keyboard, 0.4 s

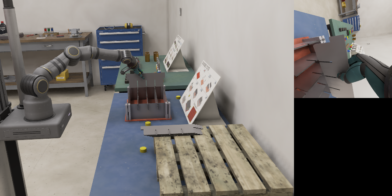R -42 493 1861, 57 82 7, -6 -5 100, 0, tips 13 34 104, 20 45 105, 4 44 105. Base. Camera 1444, -1 32 95, 100 3 0

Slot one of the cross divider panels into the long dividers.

> f17 q1 thumb -1 0 1 index 0 -1 0
